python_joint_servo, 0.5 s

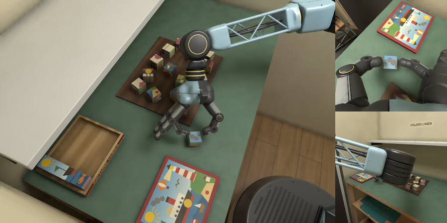R joints 52 105 80 100 -61 77 1, 595 118 61, -44 55 -71, 77 64 3, 40, tips 0 -33 157, 30 124 157, 0 30 160, -30 125 157. Torso joints 620. Camera 482 459 738, 29 -45 -84, -83 -56 1
arm.servo_j([0.912, 1.825, 1.397, 1.738, -1.069, 1.345, 0.014])
arm.gripper.move(0.040)
arm.move_thumb(0.000, -0.033, 0.157)
arm.move_index(0.030, 0.124, 0.157)
arm.move_middle(0.000, 0.030, 0.160)
arm.move_ring(-0.030, 0.125, 0.157)
torso.move(0.620)

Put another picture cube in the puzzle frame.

arm.servo_j([0.905, 1.826, 1.358, 1.718, -1.058, 1.312, -0.014])
arm.gripper.move(0.030)
arm.move_thumb(0.000, -0.027, 0.157)
arm.move_index(0.030, 0.124, 0.158)
arm.move_middle(0.000, 0.025, 0.160)
arm.move_ring(-0.030, 0.124, 0.157)
